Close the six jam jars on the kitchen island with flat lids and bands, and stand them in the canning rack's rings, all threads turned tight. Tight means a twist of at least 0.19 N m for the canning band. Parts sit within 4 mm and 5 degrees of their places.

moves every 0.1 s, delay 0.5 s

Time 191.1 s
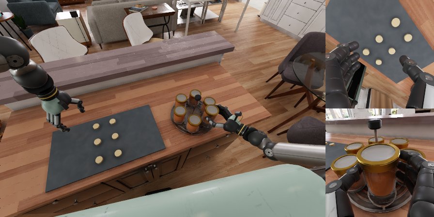C554 R570655354427514567568500573063t500459645i523540646m500540646r477539646e639580268 L404624327500600500548500588078t500549645i523453647m500453647r477453647e372528265

R500514498
R500512498
R499506499
hold
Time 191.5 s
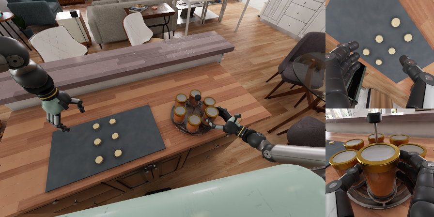C554 R570660354427514567568500573063t500459645i523541646m500540646r477539646e638582268 L404624327500600500548500588078t500549645i523453647m500453647r477453647e372528265

R500498499
hold
hold
hold
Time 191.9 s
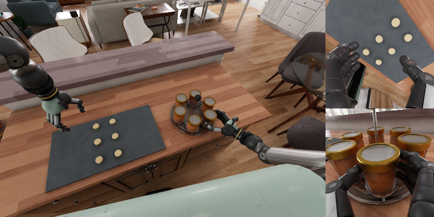C554 R570666353427514567568500573063t500459645i523540646m500540646r477539646e636588268 L404624327500600500548500588078t500549645i523453647m500453647r477453647e372528265

R499499499500499500500t500516497i500491499m500491499r500491499
Rt500499500i500499500m500499500r500499500
R500499499500499500500i500501500m500501500r500501500
R500499498500499500500
R500499498500498500500t500501500i500501500m500501500r500501500
Rt500501500i500501500m500502500r500502500
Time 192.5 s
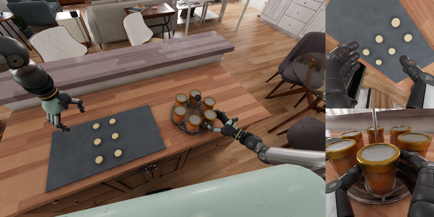C554 R570666354427514567568500573063t500459645i523541646m500540646r477539646e635589268 L404624327500600500548500588078t500549645i523453647m500453647r477453647e372528265

R500499499500499500500t500496500i500505500m500505500r500506500
R501499498500499500500t500494500i500506500m500506500r500506500
R508497491t500493500i500505500m500504500
R517496483t500497500i500502500
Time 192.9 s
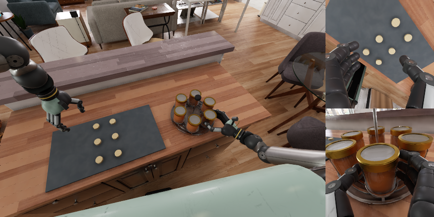C554 R570666354426514566567500575067t500456645i523542646m500541646r477541646e635589268 L404624327500600500548500588078t500549645i523453647m500453647r477453647e372529265

R527495473
R532494467501502500500e508486492
R528495471501503500500
R518497480
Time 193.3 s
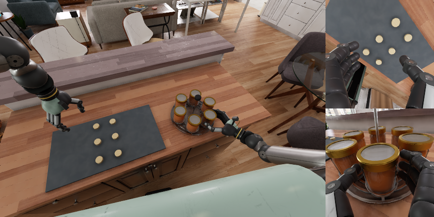C554 R571666353425514565565501576075t500453645i523546646m500546646r477546646e635589268 L404624327500600500548500588078t500549645i523453647m500453647r477453647e372528265

R508498489500501500500
R502499496500501500500
hold
R499499499
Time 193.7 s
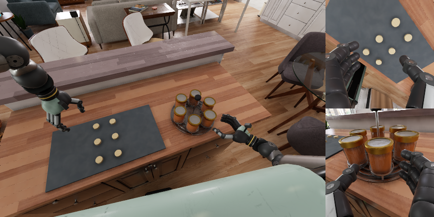C554 R583664342426514566567500575078t500451645i523547646m500546646r477547646e639583265 L404624327500600500548500588078t500549645i523453647m500453647r477453647e372528265

hold
hold
hold
hold
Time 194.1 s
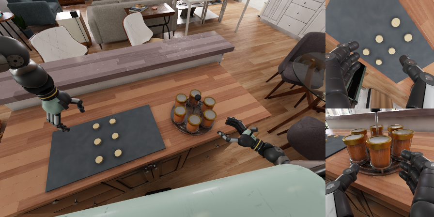C554 R587664338427514567568500573078t500451645i523547646m500546646r477547646e640581263 L404624327500600500548500588078t500549645i523453647m500453647r477453647e372528265

hold
hold
hold
hold
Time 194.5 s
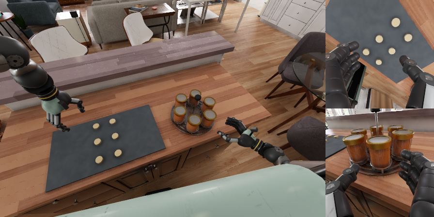C554 R587664338427514567568500573078t500451645i523547646m500546646r477547646e640581263 L404624327500600500548500588078t500549645i523453647m500453647r477453647e372528265

hold
hold
hold
hold
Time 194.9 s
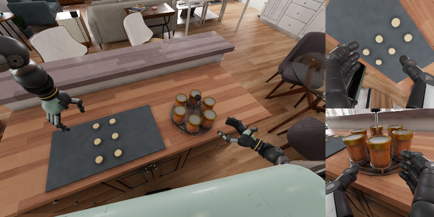C554 R587664338427514567568500573078t500451645i523547646m500546646r477547646e640581263 L404624327500600500548500588078t500549645i523453647m500453647r477453647e372528265

done
